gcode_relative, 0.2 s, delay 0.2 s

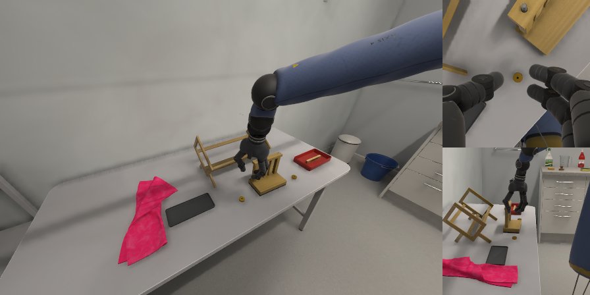R 646 38 165, 17 6 -98, -24 -96 -10, 33, tips 0 -29 176, 15 27 177, -15 27 178. Base. Camera 141 21 597, 81 23 -53, 27 -96 0

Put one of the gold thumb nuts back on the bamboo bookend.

G91 G1 X-5.4 Y2.5 Z-41.9 A-1.6 B3.8 C5.7 S32.8
